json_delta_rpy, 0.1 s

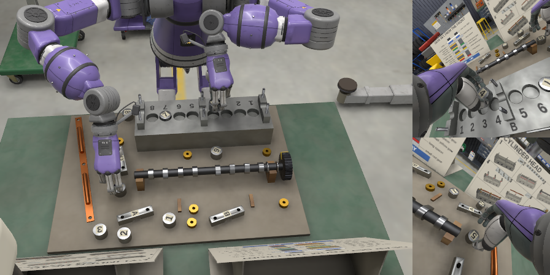R 599 -223 76, 0 0 -100, 100 0 0, 44, tips 15 17 125, 24 76 125, 6 76 125, -10 41 66. L 396 61 152, 1 0 -100, -99 -16 -1, 27, tips 16 -27 124, 24 -70 125, 6 -68 125, -10 -43 56. Base. Camera 1260 -48 1001, -65 6 -76, 8 100 1

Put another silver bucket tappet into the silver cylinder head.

{"left": {"position": {"x": -1.9, "y": -0.5, "z": -7.2}, "grip": 0.12}}
